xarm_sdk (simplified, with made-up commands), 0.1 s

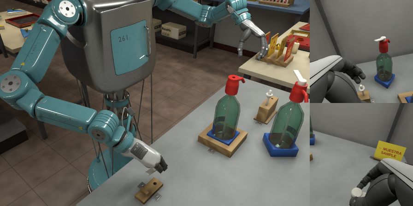R 516 -277 88, 1 49 -87, 100 -4 0, 10, tips 15 29 125, 15 64 126, 6 44 67. L 530 260 282, 13 -48 -87, -96 -27 0, 55, tips 16 -12 125, 24 -82 126, 6 -82 125. Base. Camera 873 -697 690, -55 62 -56, 75 66 -1
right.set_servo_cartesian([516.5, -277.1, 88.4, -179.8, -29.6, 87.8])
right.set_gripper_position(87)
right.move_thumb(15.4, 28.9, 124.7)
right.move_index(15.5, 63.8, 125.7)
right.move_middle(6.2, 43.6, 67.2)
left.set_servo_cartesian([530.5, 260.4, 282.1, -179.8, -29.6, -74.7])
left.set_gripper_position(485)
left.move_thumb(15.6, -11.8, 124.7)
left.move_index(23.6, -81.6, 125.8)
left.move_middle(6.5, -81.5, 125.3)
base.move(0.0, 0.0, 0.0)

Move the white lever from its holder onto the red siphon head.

right.set_servo_cartesian([523.2, -243.4, 131.5, -179.3, -30.0, 85.1])
right.set_gripper_position(0)
right.move_thumb(16.4, 35.9, 122.7)
right.move_index(16.5, 56.8, 123.7)
right.move_middle(6.2, 44.6, 65.2)
left.set_servo_cartesian([530.4, 260.7, 282.0, -179.8, -29.6, -74.7])
left.set_gripper_position(488)
left.move_thumb(15.4, -12.0, 124.7)
left.move_index(23.7, -82.5, 125.8)
left.move_middle(6.3, -81.5, 125.3)
base.move(0.0, -0.1, 0.0)
